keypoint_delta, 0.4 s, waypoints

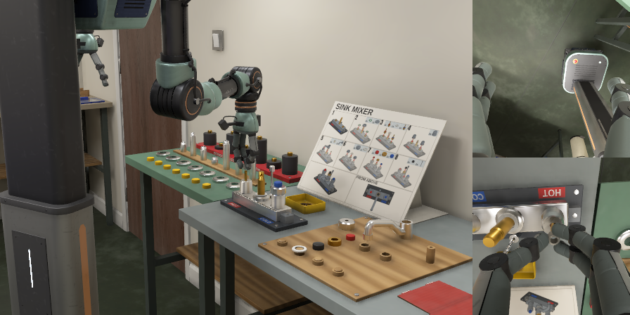R 26 410 1589, 0 100 0, -54 0 84, 3, tips 0 -11 145, 12 9 146, -12 10 147. L -475 209 1870, 0 100 0, 87 0 -50, 126, tips 0 75 145, 12 -74 147, -12 -74 147. Base. Camera 531, 0 24 97, 100 0 0

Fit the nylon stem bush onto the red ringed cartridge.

R501505500498501504503501497t500504499i500497499m500497499 L500500500 B500500500
